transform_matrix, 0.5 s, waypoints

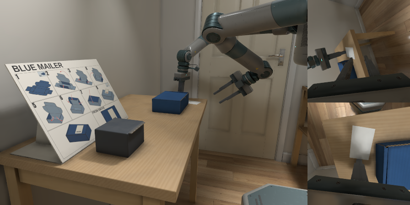R 671 -209 773, 8 -2 -100, 27 96 0, 0. L 443 -147 810, 76 -22 -62, -59 18 -79, 46. Base. Camera 441 1036 1055, 30 -92 -24, -95 -31 0
right matrix: -0.959 0.275 0.076 0.671 0.274 0.962 -0.022 -0.209 -0.079 -0.001 -0.997 0.773; gripper: 0.000
left matrix: -0.283 -0.591 0.756 0.443 -0.959 0.179 -0.219 -0.147 -0.006 -0.787 -0.617 0.810; gripper: 0.046
base: 0.000 0.000 0.000

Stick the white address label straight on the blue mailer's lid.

right matrix: -0.959 0.275 0.070 0.647 0.273 0.961 -0.034 -0.202 -0.077 -0.013 -0.997 0.770
left matrix: -0.277 -0.593 0.756 0.444 -0.961 0.173 -0.217 -0.147 -0.002 -0.786 -0.618 0.810
base: 0.000 0.000 -0.001
